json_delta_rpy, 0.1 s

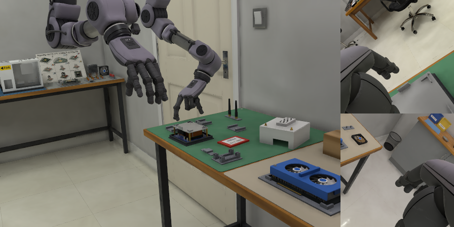R 400 -300 303, 0 0 -100, 100 0 0, 96, tips 15 -12 123, 26 105 124, 5 106 125, -16 106 122, -40 102 103. L 100 153 100, 2 -1 -100, 21 98 -1, 96, tips 15 12 123, 26 -105 125, 5 -106 125, -11 -40 66, -27 -38 59. Base. Camera 1049 -814 475, -71 65 -26, 69 72 -7

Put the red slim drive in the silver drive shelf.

{"base": {"forward": 2.9, "left": -5.3, "turn_left": 0.6}}
